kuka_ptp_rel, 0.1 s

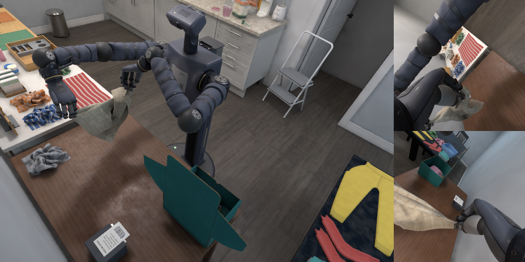R joints 102 8 -74 34 -66 87 119, 666 -32 385, 9 4 -100, 0 100 4, 0, tips 15 44 125, 21 52 126, 5 49 127, -13 47 122, -28 49 110. L joints 97 23 -61 122 85 -81 8, 386 -42 391, 37 2 -93, -6 100 0, 0, tips 15 -39 125, 21 -53 126, 3 -51 126, -13 -47 122, -27 -48 109. Torso joints 703. Base. Camera 868 768 1057, -55 -44 -71, -70 71 11

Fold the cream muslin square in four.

R: PTP_REL {A1 -0.02, A2 0.09, A3 0.02, A4 0.08, A5 0.01, A6 0.01, A7 -0.01}
L: PTP_REL {A1 0.04, A2 -0.09, A3 -0.06, A4 -0.06, A5 -0.03, A6 0.00, A7 0.03}
